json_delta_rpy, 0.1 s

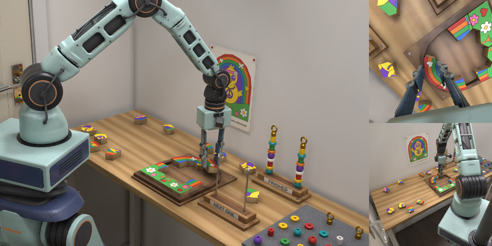R 375 -391 60, 0 0 -100, -70 72 0, 35. Base. Camera -1116 -807 848, 87 30 -39, 34 -94 4

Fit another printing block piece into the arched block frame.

{"arm": {"position": {"x": 0.9, "y": -0.3, "z": -4.1}, "grip": 0.22}}
